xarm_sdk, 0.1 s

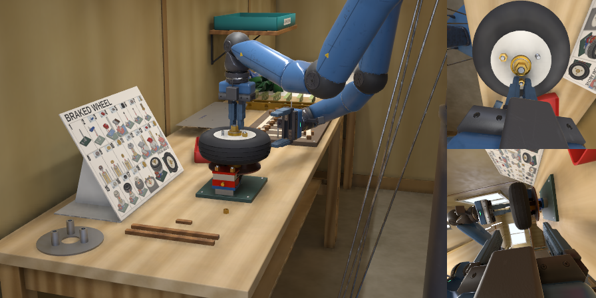R 385 -247 128, 43 90 0, 0 0 -100, 88. L 478 -87 179, 0 0 -100, 98 -18 0, 12. Camera 179 1456 556, 21 -94 -28, -98 -21 -1
right.set_servo_cartesian([384.9, -247.3, 127.7, -90.2, 0.0, -25.6])
right.set_gripper_position(796)
left.set_servo_cartesian([477.8, -86.8, 178.9, 179.8, -0.2, 79.8])
left.set_gripper_position(109)

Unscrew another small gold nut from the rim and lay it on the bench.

right.set_servo_cartesian([385.0, -247.4, 127.8, -90.2, 0.0, -25.6])
left.set_servo_cartesian([477.1, -87.0, 177.6, 179.8, -0.2, 106.3])
left.set_gripper_position(0)
